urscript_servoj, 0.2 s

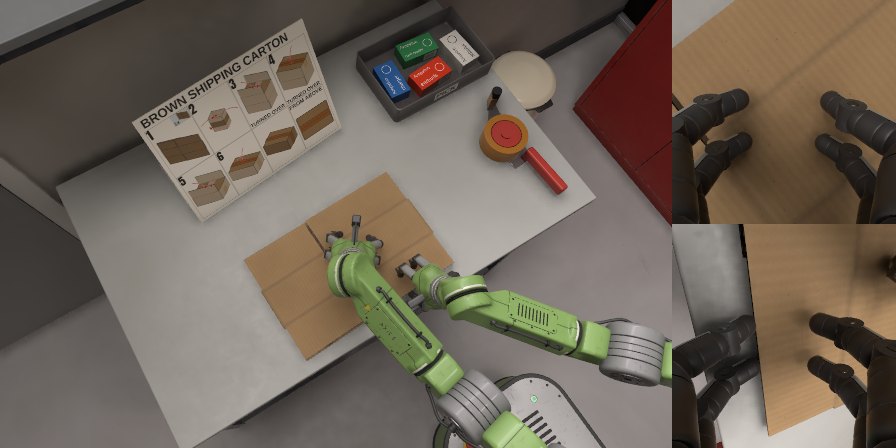R joints -39 20 45 34 14 -96 68, 598 144 876, 42 1 -91, 91 1 42, 37, tips 18 -27 147, 18 26 147, -18 26 147, -18 -27 147. L joints 10 34 27 37 51 -93 68, 738 216 888, 39 -32 -86, -63 -78 0, 50, tips 18 33 147, 18 -33 147, -18 -33 146, -18 33 146. Torso joints 700. Base. Camera 461 461 2076, 27 -19 -94, -53 -85 2
servoj([-0.6871, 0.3531, 0.7823, 0.6010, 0.2420, -1.6699, 1.1830]) # right
rq_move(180) # right
set_thumb([0.018, -0.027, 0.147]) # right
set_index([0.018, 0.026, 0.147]) # right
set_middle([-0.018, 0.026, 0.147]) # right
set_ring([-0.018, -0.027, 0.147]) # right
servoj([0.1723, 0.5960, 0.4705, 0.6495, 0.8850, -1.6309, 1.1939]) # left
rq_move(153) # left
set_thumb([0.018, 0.033, 0.147]) # left
set_index([0.018, -0.033, 0.147]) # left
set_middle([-0.018, -0.033, 0.146]) # left
set_ring([-0.018, 0.033, 0.146]) # left
set_torso([0.700])
set_base([0.000, 0.000, 0.0000])

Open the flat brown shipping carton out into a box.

servoj([-0.7466, 0.1837, 0.8225, 0.7678, 0.0204, -1.5347, 1.2017]) # right
rq_move(182) # right
set_thumb([0.018, -0.026, 0.147]) # right
set_ring([-0.018, -0.026, 0.147]) # right
servoj([0.1710, 0.5976, 0.4606, 0.6458, 0.8787, -1.6207, 1.1858]) # left
rq_move(154) # left
set_middle([-0.018, -0.033, 0.147]) # left
set_ring([-0.018, 0.033, 0.147]) # left
set_base([0.000, 0.000, 0.0001])
